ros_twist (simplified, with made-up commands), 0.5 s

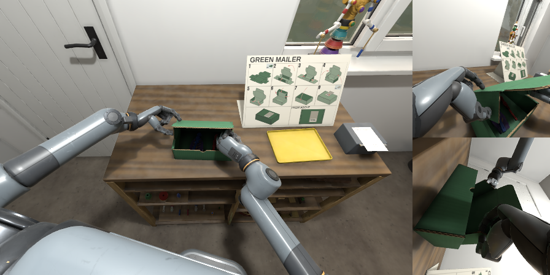R 545 47 892, 96 14 -26, -5 95 31, 0, tips 16 34 107, 24 48 108, 6 45 64, -13 42 57. L 528 255 898, 8 -78 -62, -99 2 -16, 28, tips 17 -16 123, 26 -77 125, 6 -43 75, -13 -41 67. Base. Head 15 52. Camera 122 19 1405, 59 16 -79, 26 -97 0

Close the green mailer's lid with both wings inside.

right_twist: {linear: {x: -0.014, y: -0.002, z: -0.027}, angular: {x: 0.02, y: -0.11, z: -0.01}}
right_gripper: {position: 0.000}
right_thumb: {thumb_x: 0.000, thumb_y: 0.000, thumb_z: 0.000}
right_index: {index_x: 0.000, index_y: -0.002, index_z: -0.003}
right_middle: {middle_x: 0.000, middle_y: 0.000, middle_z: 0.000}
right_ring: {ring_x: 0.000, ring_y: 0.004, ring_z: -0.001}
left_twist: {linear: {x: -0.014, y: -0.002, z: -0.020}, angular: {x: 0.04, y: -0.13, z: 0.00}}
left_gripper: {position: 0.029}
left_thumb: {thumb_x: 0.000, thumb_y: 0.000, thumb_z: 0.000}
left_index: {index_x: 0.000, index_y: 0.000, index_z: 0.000}
left_middle: {middle_x: 0.000, middle_y: 0.000, middle_z: 0.000}
left_ring: {ring_x: 0.000, ring_y: 0.000, ring_z: 0.000}
cmd_vel: {linear: {x: 0.000, y: 0.000}, angular: {z: 0.000}}
head: {pan: 0.00, tilt: 0.00}
